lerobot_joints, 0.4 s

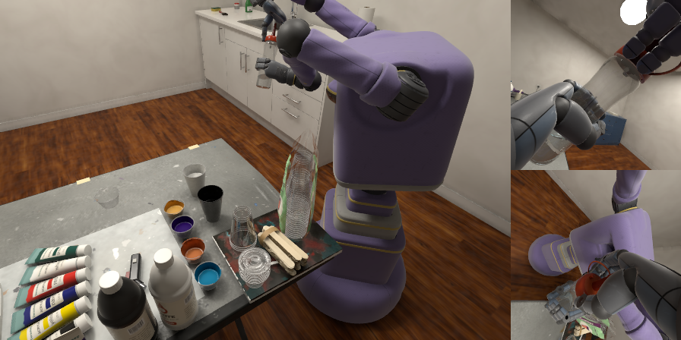R joints 128 17 -95 67 -30 107 37, 466 -67 1191, 9 49 -87, -95 -21 -22, 41, tips 28 11 105, 26 68 106, 7 68 106. L joints 123 -3 -123 120 -164 109 9, 508 -42 1100, 81 -54 -22, -57 -66 -49, 0, tips 17 -28 101, 26 -42 102, 7 -42 102. Torso joints 293. Camera 293 1022 1439, 17 -78 -61, -98 -21 1
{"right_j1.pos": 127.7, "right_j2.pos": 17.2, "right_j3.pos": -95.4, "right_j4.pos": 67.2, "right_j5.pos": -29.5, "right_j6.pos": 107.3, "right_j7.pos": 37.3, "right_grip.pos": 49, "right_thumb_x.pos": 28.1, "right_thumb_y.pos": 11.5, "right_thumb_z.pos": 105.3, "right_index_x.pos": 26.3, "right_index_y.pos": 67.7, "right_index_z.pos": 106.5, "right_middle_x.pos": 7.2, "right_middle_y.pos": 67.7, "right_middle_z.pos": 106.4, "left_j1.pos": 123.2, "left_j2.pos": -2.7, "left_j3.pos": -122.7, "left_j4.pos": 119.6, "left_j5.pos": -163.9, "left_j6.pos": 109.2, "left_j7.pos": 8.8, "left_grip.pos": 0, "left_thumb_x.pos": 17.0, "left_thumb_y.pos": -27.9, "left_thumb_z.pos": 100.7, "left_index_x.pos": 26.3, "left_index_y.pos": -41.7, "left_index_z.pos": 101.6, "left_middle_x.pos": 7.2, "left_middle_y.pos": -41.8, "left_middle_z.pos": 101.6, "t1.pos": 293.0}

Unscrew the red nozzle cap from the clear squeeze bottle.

{"right_j1.pos": 128.2, "right_j2.pos": 16.2, "right_j3.pos": -94.5, "right_j4.pos": 67.8, "right_j5.pos": -33.2, "right_j6.pos": 109.6, "right_j7.pos": 30.9, "right_grip.pos": 32, "right_thumb_x.pos": 19.1, "right_thumb_y.pos": 62.5, "right_thumb_z.pos": 80.3, "right_index_x.pos": 26.3, "right_index_y.pos": 30.9, "right_index_z.pos": 88.4, "right_middle_x.pos": 7.2, "right_middle_y.pos": 45.8, "right_middle_z.pos": 99.4, "left_j1.pos": 123.6, "left_j2.pos": -1.6, "left_j3.pos": -122.7, "left_j4.pos": 120.6, "left_j5.pos": -164.4, "left_j6.pos": 107.2, "left_j7.pos": 8.9, "left_grip.pos": 0, "left_thumb_x.pos": 19.4, "left_thumb_y.pos": -60.7, "left_thumb_z.pos": 83.8, "left_index_x.pos": 26.3, "left_index_y.pos": -20.9, "left_index_z.pos": 86.6, "left_middle_x.pos": 7.2, "left_middle_y.pos": -38.2, "left_middle_z.pos": 100.7, "t1.pos": 293.1}
